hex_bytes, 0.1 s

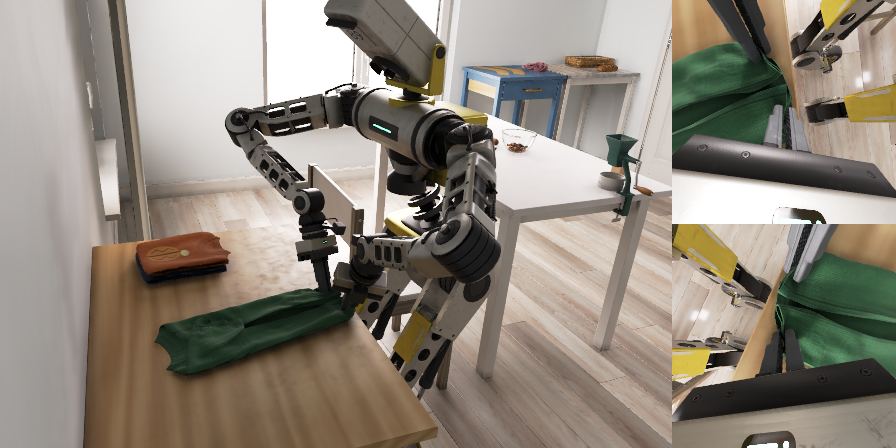R -4 692 1184, 22 89 -40, -53 -23 -82, 6. L 49 692 1105, -21 89 40, 97 23 1, 7. Base. Camera 710, 1 41 91, 100 -3 0

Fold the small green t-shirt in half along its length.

8007FF8007F57FA816FCB7FB7F77FC8127F280FFBE800800800
